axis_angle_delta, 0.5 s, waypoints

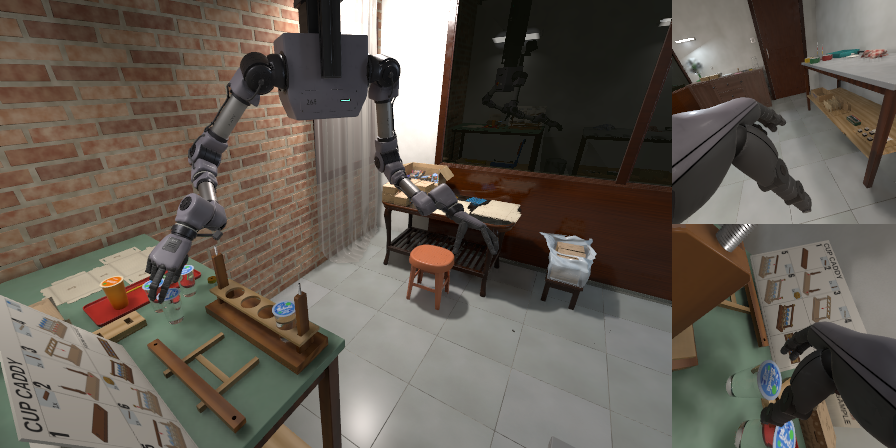R 341 -569 910, -5 -41 -91, 94 -32 10, 82, tips 15 -1 124, 25 95 125, 5 95 125, -11 40 66, -27 38 59. L 458 353 875, 44 -22 -87, -75 -62 -23, 96, tips 15 12 123, 26 -105 124, 5 -106 125, -16 -106 122, -40 -102 103. Base. Camera 1137 -369 1380, -86 31 -40, 35 94 -3

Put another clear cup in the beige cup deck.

right position: 0.0 0.0 -0.7; rotation: -0.97 -0.23 -0.02 0.5; gripper: 6.9; thumb: 0.0 0.7 0.0; index: 0.0 -0.7 0.0; middle: 0.0 -0.7 0.0; ring: 0.0 0.0 0.0; little: 0.0 0.0 0.0
left position: 0.0 0.0 0.0
base: 0.0 0.0 0.0
